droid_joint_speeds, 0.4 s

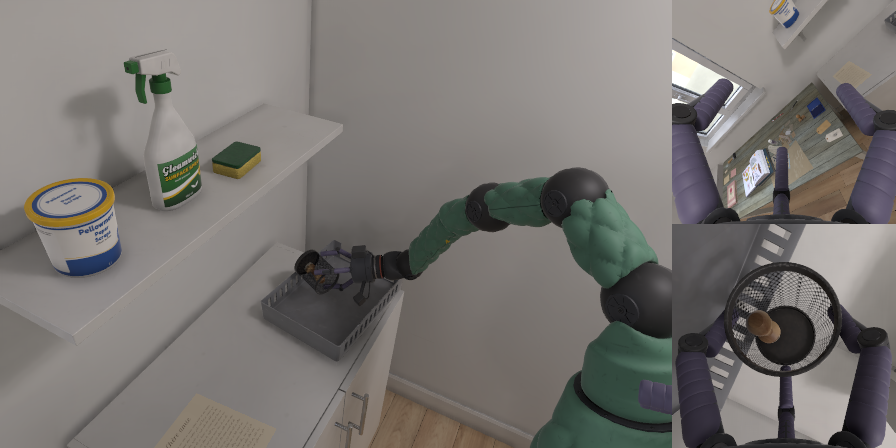R joints 80 44 50 39 115 58 -121, 348 -786 107, 87 -42 -26, 49 66 57, 91. L joints -8 -31 18 118 56 36 77, 420 69 709, 61 -73 -30, -79 -55 -28, 102. Torso joints 363. Camera 666 166 987, -28 -76 -58, -95 31 6

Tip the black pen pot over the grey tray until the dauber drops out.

[-0.02, 0.11, -0.01, -0.12, 0.16, 0.09, -0.74, 0.31, 0.00, 0.00, 0.00, 0.00, 0.00, 0.00, 0.00, 0.00, 0.000]
